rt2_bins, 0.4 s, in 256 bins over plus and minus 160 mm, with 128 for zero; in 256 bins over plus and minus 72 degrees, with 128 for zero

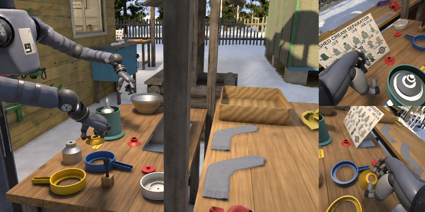R 458 -325 186, -14 27 -95, 89 46 0, 19, tips 17 23 107, 18 69 108, 7 45 63, -10 43 56, -22 42 51. L 525 192 216, -15 -28 -95, -84 54 -3, 27, tips 16 -18 107, 16 -76 108, 6 -44 74, -10 -40 66, -22 -39 60. Base. Camera 669 -1314 614, 3 96 -29, 100 -3 -1

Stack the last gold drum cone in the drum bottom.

0 124 197 157 128 128 135 246 128 128 128 128 128 128 128 128 128 128 128 128 128 128 128 138 134 124 128 128 128 184 128 128 128 128 128 128 128 128 128 128 128 128 128 128 128 128 128 128
